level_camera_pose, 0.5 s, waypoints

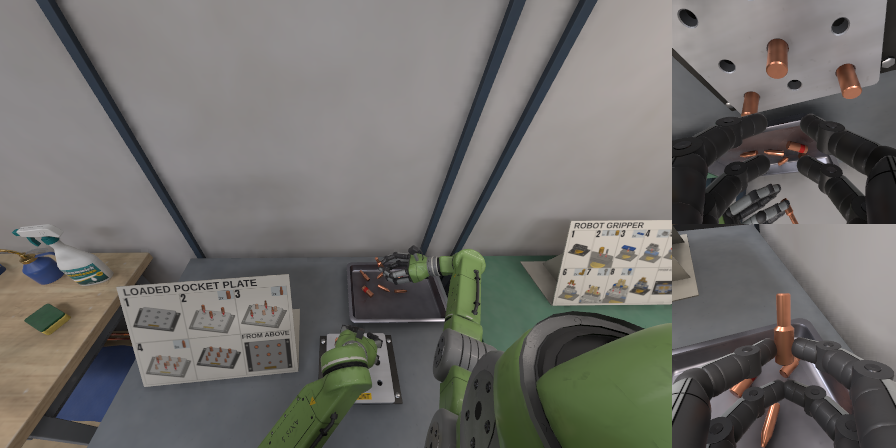R 167 677 495, -82 49 29, 32 -3 95, 8, tips 18 -11 146, 18 13 146, -18 5 145, -18 -5 145. L 66 671 258, 20 82 53, -93 -1 37, 24, tips 19 19 147, 18 -21 146, -18 -19 147, -18 19 147. Base. Camera 779, 0 68 73, 100 0 0
R542669374418549529532497595008t500500500i500500500m500500500r500500500 L517668315520582553407499537024t500500500i500500500m500500500r500500500 B500500500

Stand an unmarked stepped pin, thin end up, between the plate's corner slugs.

R527667383409526533535500594000t500520490i500472485m500475485r500525485 L516654342529582550407511535013t500498500i500503500m500501500r500499500
